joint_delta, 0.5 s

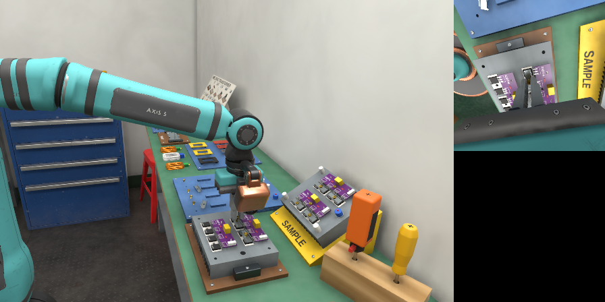R joints 46 -5 111 0 74 86, 429 -387 67, 0 0 -100, 74 -68 0, 8. Base. Camera -185 -689 497, 82 45 -36, 49 -87 3

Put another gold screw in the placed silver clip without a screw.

R501501505500494499497 B500500500
